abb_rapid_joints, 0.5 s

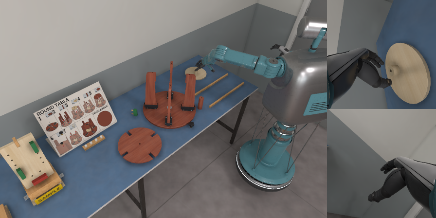R joints 20 18 -9 105 27 -33 -3, 618 -201 138, 63 23 -74, 73 17 67, 84, tips 15 -3 124, 21 96 126, 4 96 125. L joints 104 50 -138 74 18 -19 55, 647 471 63, 31 53 -79, -87 50 0, 51, tips 15 -14 125, 21 -80 125, 4 -80 125. Torso joints 255. Base. Camera -942 1115 1216, 70 -16 -70, -21 -98 2
T_ROB_R: MoveAbsJ [20.2,18.2,-8.6,104.9,26.9,-32.8,-2.5], vmax, fine, tool0;
T_ROB_R: g_MoveTo 83.9;
T_ROB_R: Set_thumb [15.1,-2.8,124.2];
T_ROB_R: Set_index [20.9,96.0,125.8];
T_ROB_R: Set_middle [4.0,96.2,125.0];
T_ROB_L: MoveAbsJ [103.9,50.2,-138.3,74.0,17.8,-18.8,54.9], vmax, fine, tool0;
T_ROB_L: g_MoveTo 51.3;
T_ROB_L: Set_thumb [15.5,-13.7,124.5];
T_ROB_L: Set_index [21.2,-80.1,125.3];
T_ROB_L: Set_middle [4.4,-80.0,125.2];
Set_torso [254.9];
Set_base [0.0,0.0,0.0];

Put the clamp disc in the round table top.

T_ROB_R: Set_thumb [14.6,-3.2,124.1];
T_ROB_R: Set_index [20.9,96.7,125.7];
T_ROB_L: MoveAbsJ [93.2,50.3,-127.5,68.8,15.1,-18.4,51.9], vmax, fine, tool0;
T_ROB_L: g_MoveTo 51.8;
T_ROB_L: Set_thumb [15.5,-13.6,124.5];
T_ROB_L: Set_index [21.5,-80.0,125.5];
T_ROB_L: Set_middle [4.4,-79.9,125.2];
